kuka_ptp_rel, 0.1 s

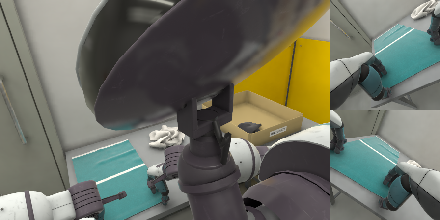R joints 76 46 -67 132 26 -88 70, 592 -84 22, 1 1 -100, 100 8 1, 49, tips 21 23 153, 29 93 155, 6 93 154. L joints 104 56 -98 135 30 -80 92, 582 153 21, 2 0 -100, -100 -8 -2, 49, tips 21 -24 153, 30 -93 155, 6 -92 154. Torso joints 406. Base. Camera -56 130 704, 83 -34 -44, -42 -91 -8

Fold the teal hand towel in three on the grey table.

R: PTP_REL {A1 0.03, A2 -0.01, A3 0.05, A4 -0.02, A5 0.03, A6 -0.01, A7 -0.04}
R: GRIP(39.9)
R: SET_index({index_x 0.0, index_y -1.1, index_z -0.8})
L: PTP_REL {A1 0.11, A2 0.00, A3 0.11, A4 -0.01, A5 0.17, A6 -0.03, A7 -0.10}
L: GRIP(39.5)
L: SET_index({index_x 0.0, index_y 1.3, index_z 0.2})
